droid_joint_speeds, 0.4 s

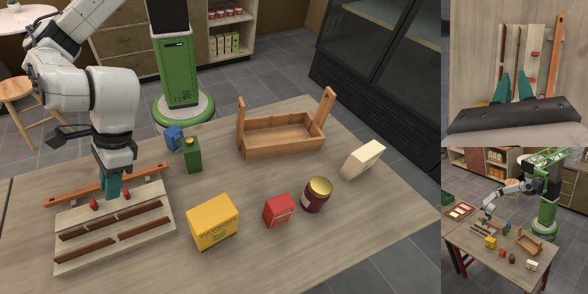R joints 73 62 -83 105 -140 99 89, 796 -207 139, 23 -33 -91, -90 -42 -8, 20. Torso joints 500. Base. Camera 1107 -31 571, -64 15 -75, 23 97 -1

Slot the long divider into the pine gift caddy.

[-0.27, 0.12, -0.19, -0.55, 0.14, -0.07, 0.51, 0.79, -0.002, 0.000, 0.000, 0.000]
